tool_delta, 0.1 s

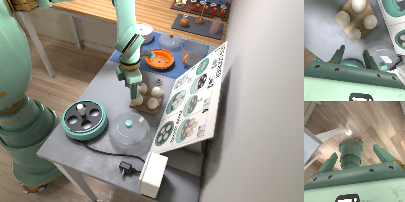R -495 561 181, 0 100 0, -75 0 -67, 110. L -46 546 482, -1 100 0, 38 1 -92, 57. Base. Camera 1517, 5 78 62, 100 -7 0

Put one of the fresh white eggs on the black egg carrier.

R500500500 L529497517500501494502 B500500500
